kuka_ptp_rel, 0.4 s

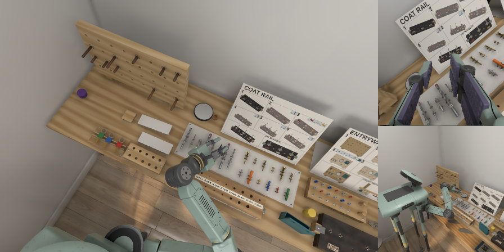R joints 79 93 -52 136 -120 98 92, 687 -145 271, 81 -33 -49, -53 -77 -35, 30. Torso joints 556. Base. Camera 358 -109 1100, 39 12 -92, 43 -90 7

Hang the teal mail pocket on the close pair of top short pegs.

PTP_REL {A1 11.97, A2 0.25, A3 0.83, A4 -6.91, A5 12.38, A6 -2.01, A7 -2.37}
